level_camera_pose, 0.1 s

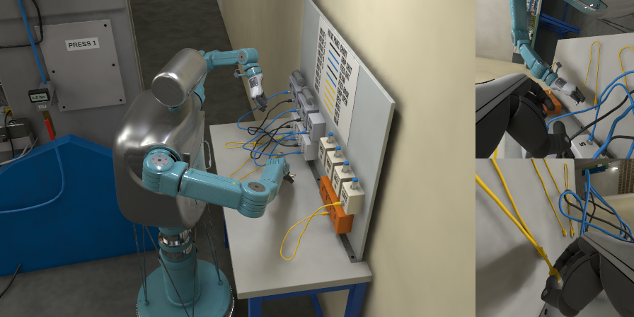R 188 1197 1421, 59 79 19, -31 0 95, 2, tips 18 34 106, 18 58 107, 6 44 64. L 94 978 1607, 50 87 -6, 12 0 99, 12, tips 17 -28 106, 17 -66 108, 7 -44 74. Base. Camera 1245, -1 61 79, 100 2 0
R547799605559579519469500595002t500500500i500500500m500500500 L523745652550587494512500599012t500500500i500500500m500500500 B500500500

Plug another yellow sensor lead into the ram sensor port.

R547795605558579518470500595001t501507496i501493496m500500499 Lt500500499i500501500
